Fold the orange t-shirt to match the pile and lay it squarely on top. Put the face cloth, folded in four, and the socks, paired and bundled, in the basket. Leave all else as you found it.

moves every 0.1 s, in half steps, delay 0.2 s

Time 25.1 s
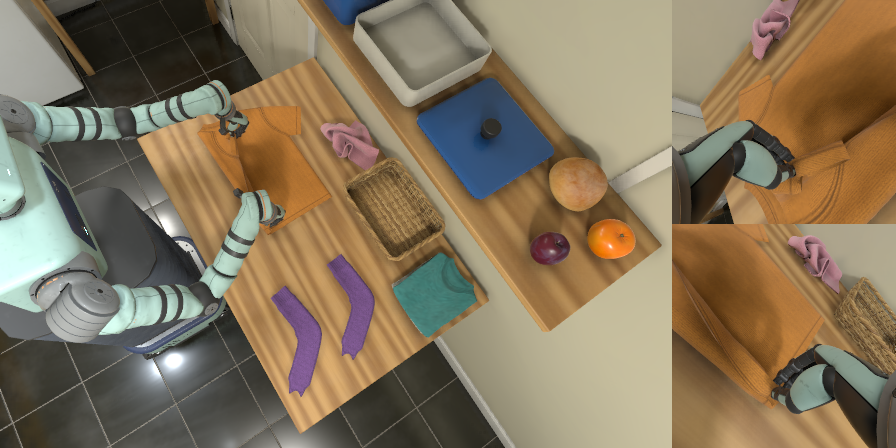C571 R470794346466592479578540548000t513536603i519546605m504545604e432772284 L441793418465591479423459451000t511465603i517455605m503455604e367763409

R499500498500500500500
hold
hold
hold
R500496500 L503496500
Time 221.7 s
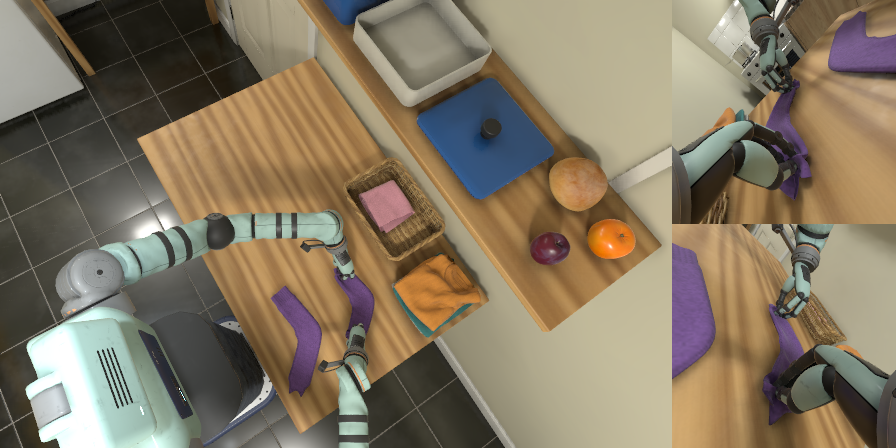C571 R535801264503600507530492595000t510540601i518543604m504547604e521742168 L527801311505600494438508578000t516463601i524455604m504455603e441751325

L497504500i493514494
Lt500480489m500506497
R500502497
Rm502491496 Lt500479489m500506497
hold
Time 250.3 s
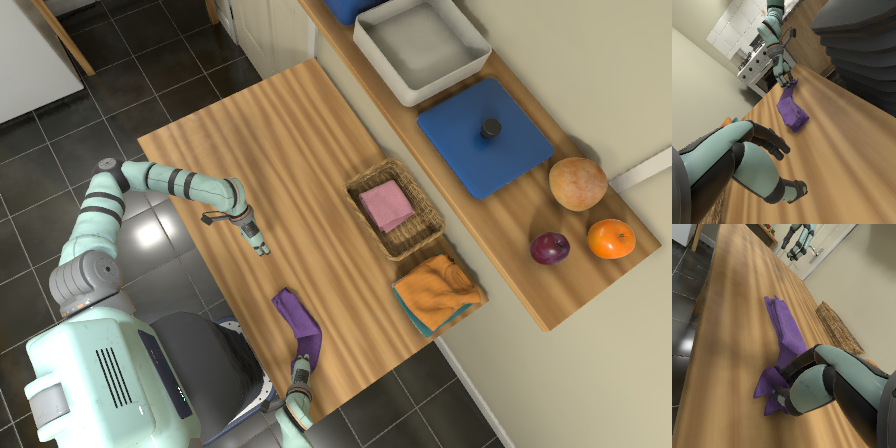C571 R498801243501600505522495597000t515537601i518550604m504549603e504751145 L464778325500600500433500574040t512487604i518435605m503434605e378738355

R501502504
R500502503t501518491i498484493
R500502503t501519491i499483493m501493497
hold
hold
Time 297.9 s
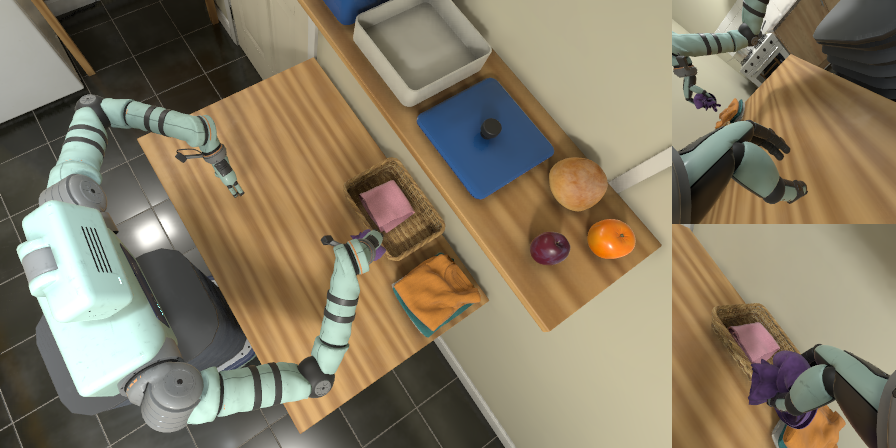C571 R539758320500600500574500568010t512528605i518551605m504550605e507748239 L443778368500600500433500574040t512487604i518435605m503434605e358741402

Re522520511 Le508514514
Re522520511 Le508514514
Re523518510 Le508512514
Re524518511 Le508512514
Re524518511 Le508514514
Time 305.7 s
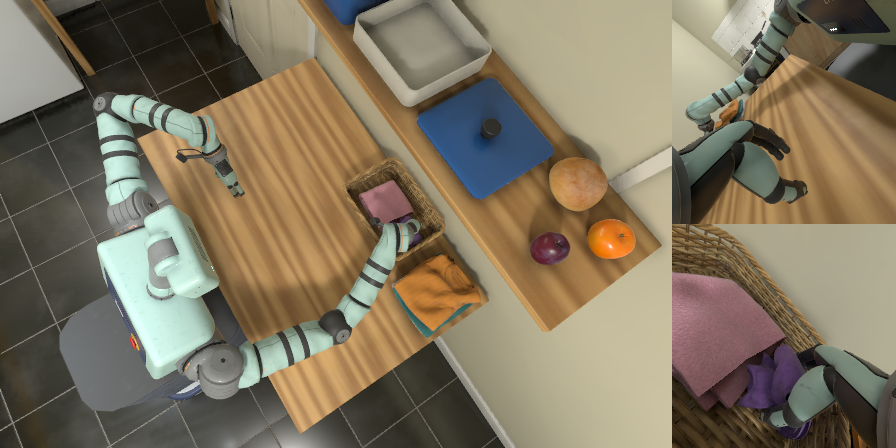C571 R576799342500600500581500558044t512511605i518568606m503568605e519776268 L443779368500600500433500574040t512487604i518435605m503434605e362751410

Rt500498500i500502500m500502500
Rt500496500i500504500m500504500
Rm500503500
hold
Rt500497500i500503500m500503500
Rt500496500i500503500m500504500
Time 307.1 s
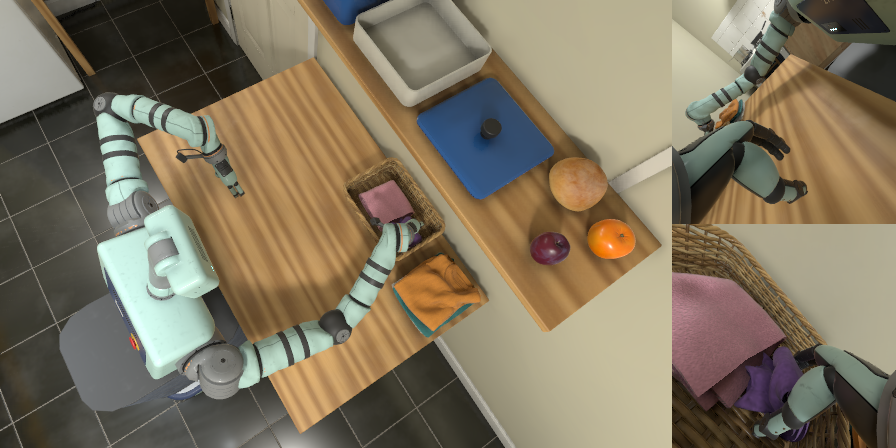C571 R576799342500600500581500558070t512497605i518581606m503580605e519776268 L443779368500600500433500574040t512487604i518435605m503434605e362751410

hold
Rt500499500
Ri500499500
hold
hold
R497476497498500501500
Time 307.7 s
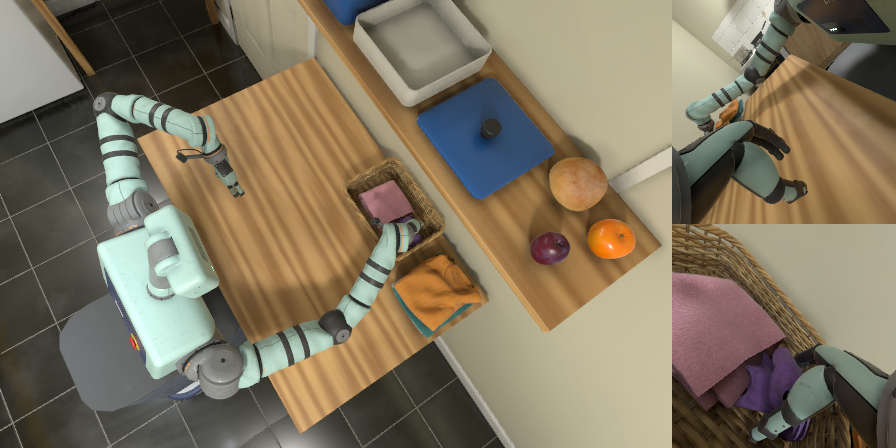C571 R576799342500600500581500558077t513494605i517584606m503584605e519776268 L443779368500600500433500574040t512487604i518435605m503434605e362751410

R497454497
R497444497
R496444495
R493444495
R492446493
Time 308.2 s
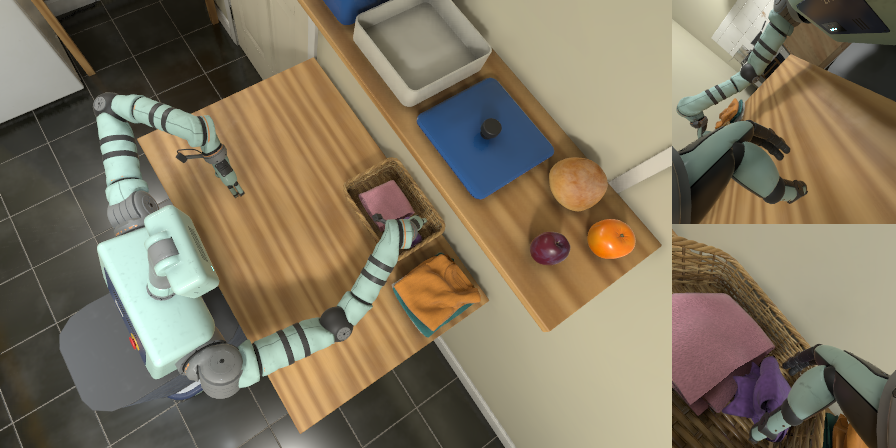C571 R576788342499600500581501558077t513494605i517584606m503584605e520770270 L443779368500600500433500574040t512487604i518435605m503434605e362751410

R491448489
R489448486
R485450481499498498500
R482452478500496500500
R477456475500496500500
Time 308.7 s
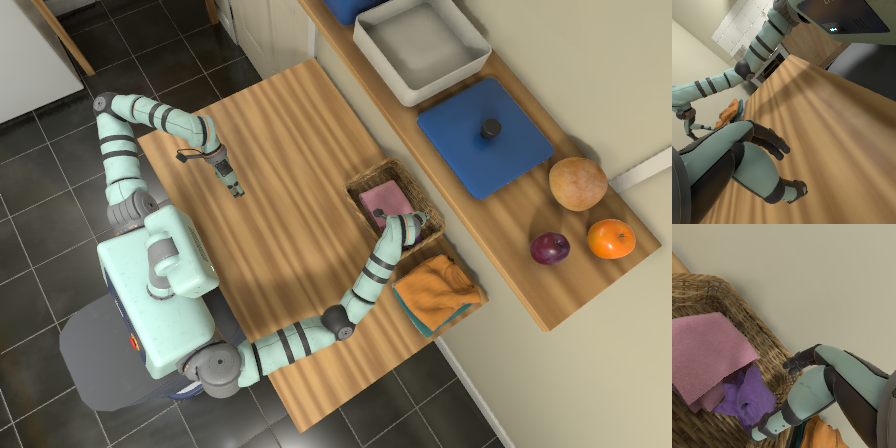C571 R573775340500600499581500559077t513494605i517584606m503584605e520764269 L443779368500600500433500574040t512487604i518435605m503434605e362751410

R477460475500496500500
R486476483
R494490492
hold
hold
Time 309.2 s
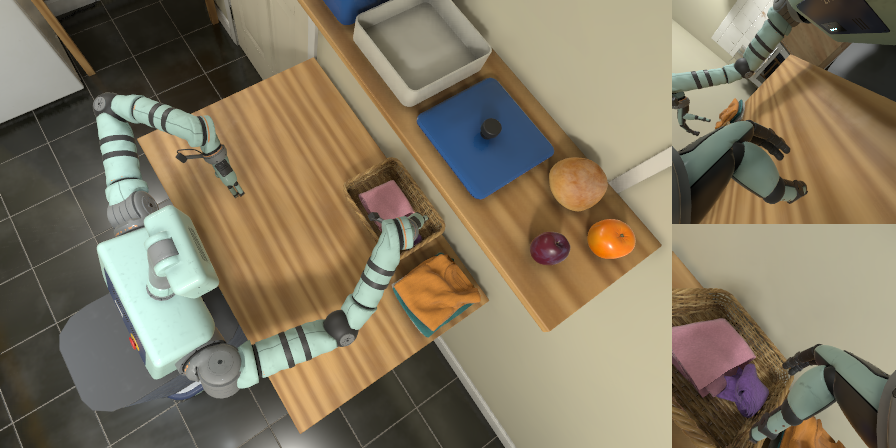C571 R569767335500600500579500561077t513494605i517584606m503584605e522763267 L443779368500600500433500574040t512487604i518435605m503434605e362751410

R490478472i500501500m500501500
R482458445500502500500t500499500
R482456433500504500500e514492453
R484460429500504500500m500501500 L497496497
R487466426501504502500
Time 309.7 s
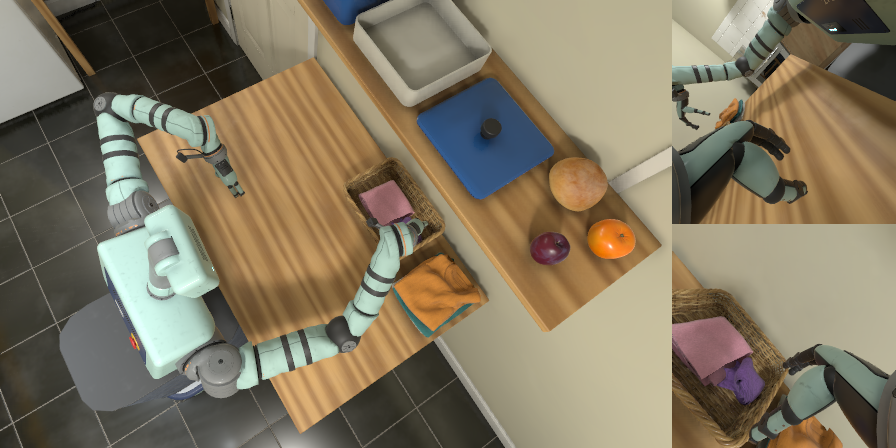C571 R567761326501600500580500560079t513494604i517585606m503585605e524763260 L443779368500600500433500574040t512487604i518435605m503434605e362751410

R490474424500504503500t500498499i500502499m500502500
R490482421498504501500
R492484419498504501500t500497499i500503499m500503500
R494486420500504503500
R497490420500504503500t500499500i500501500m501501500e498502440
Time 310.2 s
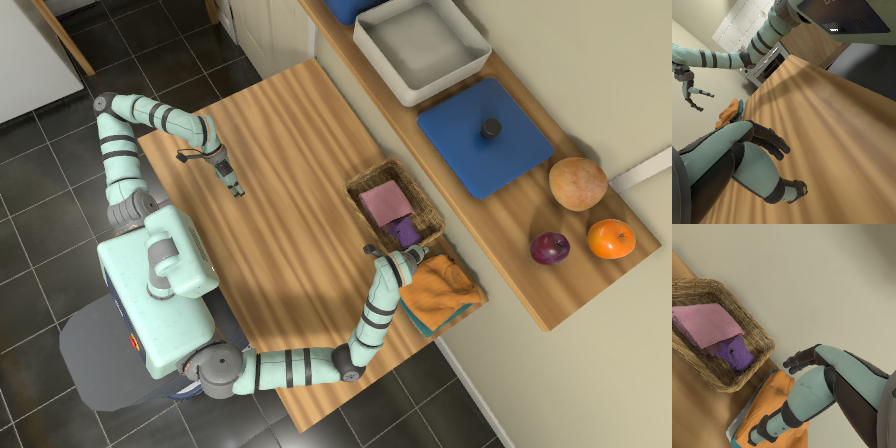C571 R564755308501600500582499557080t513492604i517586605m503587605e526762246 L443778367500600500433500574040t512487604i518435605m503434605e362751410

R499492419498504501500t500499500i500501500m501502500e495504443
R499494426500504500500
R499494454m500501500
R499496483
hold
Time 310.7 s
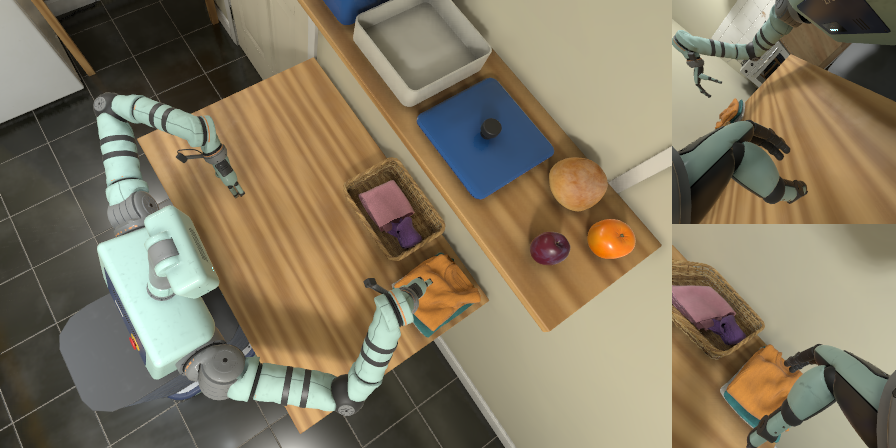C571 R564753288500600501584499554080t513490603i517589604m504590605e525762226 L443778367500600500433500574040t512487604i518435605m503434605e362751411

hold
hold
hold
R480494488 L494484505500496500500t500505500i500495500m500495500
R464492478500498497500 L493470511500494500500t500503500i500498500m500498500
R459490471502498496500 L490464510500494500500t500507500i500493500m500493500
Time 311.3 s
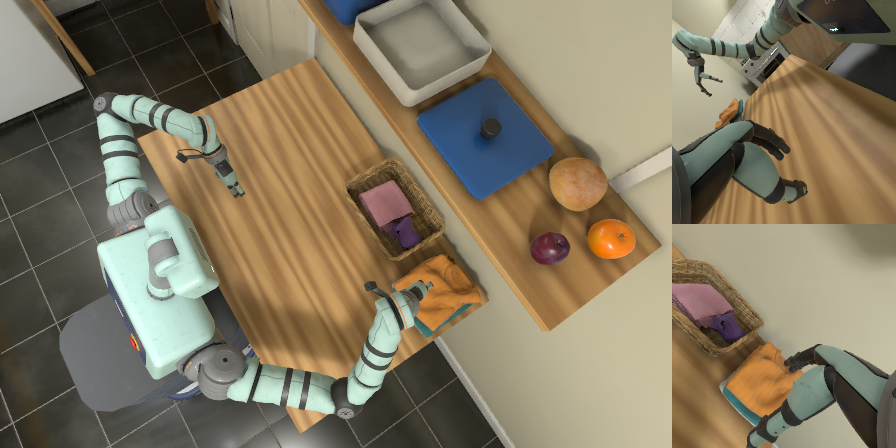C571 R564754287500600500584500554080t513490603i517589604m504590605e525761226 L443778367500600500433500574040t512487604i518435605m503434605e362751411

R460492473503498497500e491502466 L490466510500492500500t501502500i500498500m500499500
R460492476502498499500e491502469 L493468513500492500500t501507500i500493500m500494500
R460494476502496499500 L493468513500494500500t500502500i500498500m500499500
R459492474502496499500 L493466513500492500500t500507500i500494500m500493500
R459492474502498499500 L492466512503492500500t500502500i500498500m500498500
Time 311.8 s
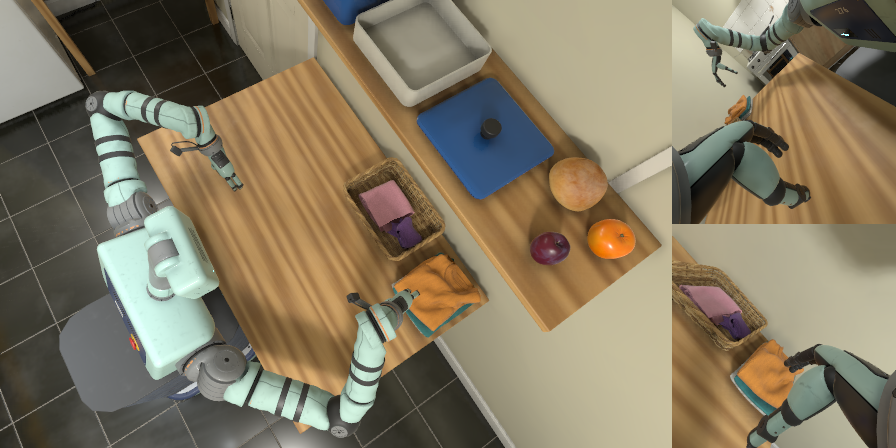C571 R554752281503600502583496555080t513490603i517589604m504590605e522760215 L442770371500600500428500569052t513493604i518428605m503429605e360747409

R459492474502498499500 L489466512502494499500t500507500i500493500m500493500
R461492475502498499500e486498473 L490468510500494500500t500511500i500490500m500489500
R476494486502498499500 L495480507t500512499i500488499m500487500
L497492503
R499498498
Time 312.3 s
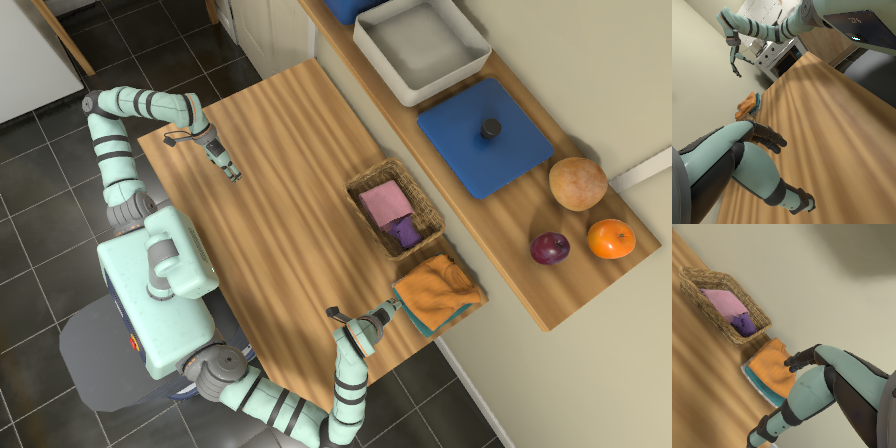C571 R544751275506600504582493557080t513490603i517589604m504590605e517758205 L440761374500600500423500564071t513502605i518418605m503419605e359745408

hold
Lt500501500
hold
L495498497
R497496500
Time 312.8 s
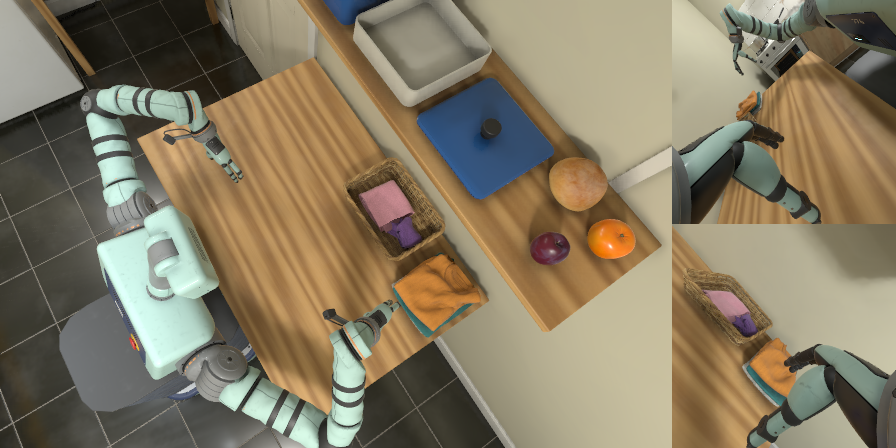C571 R543751274506600504581493558080t513490603i517589604m504590605e517758204 L440761375500600500423500564081t513510603i518411604m503411605e358744408

L494498499
hold
R497496497
hold
hold
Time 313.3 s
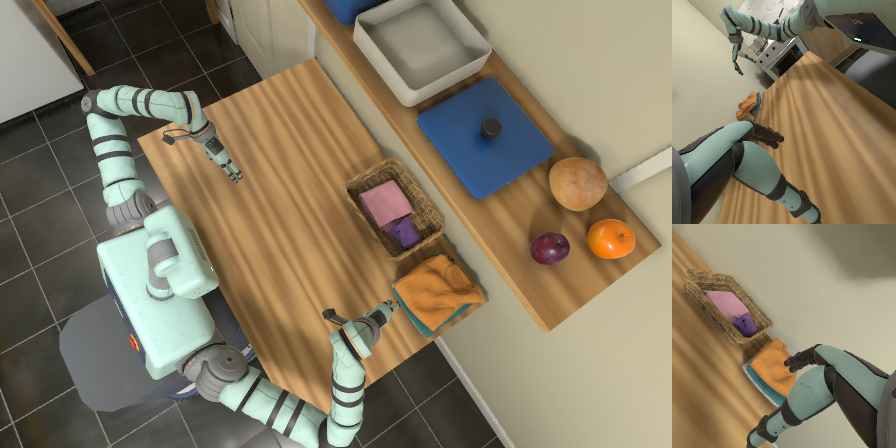C571 R543751274506600504581493558080t513490603i517589604m504590605e517758204 L440761375500600500423500564081t513510603i518411604m503411605e358744408

hold
hold
hold
hold
hold
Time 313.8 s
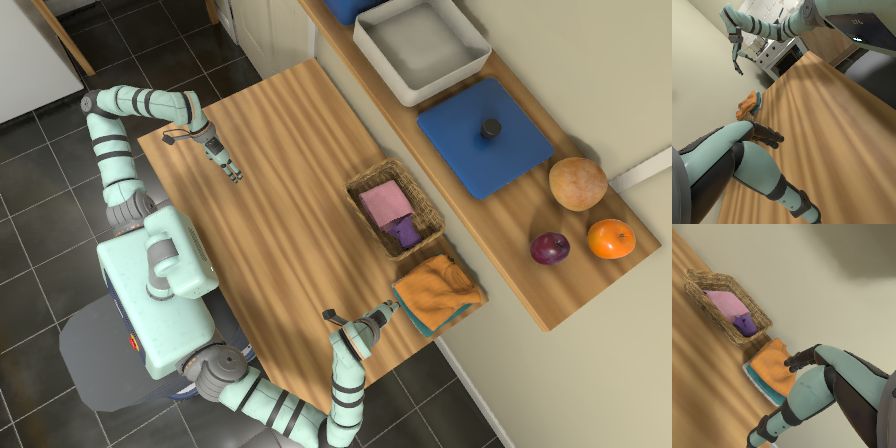C571 R543751274506600504582493558080t513490603i517589604m504590605e517758204 L440761375500600500423500564081t513510603i518411604m503411605e358744408

hold
hold
hold
hold
hold
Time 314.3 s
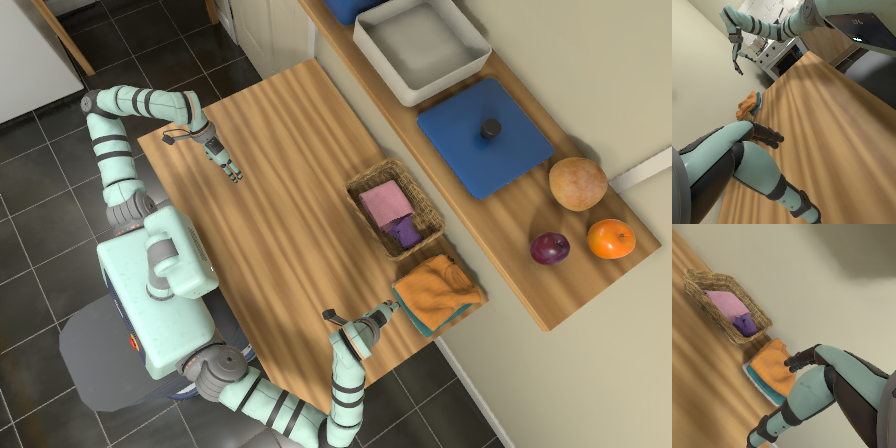C571 R543751274506600504581493558080t513490603i517589604m504590605e517758204 L440761375500600500423500564081t513510603i518411604m503411605e358744408

done
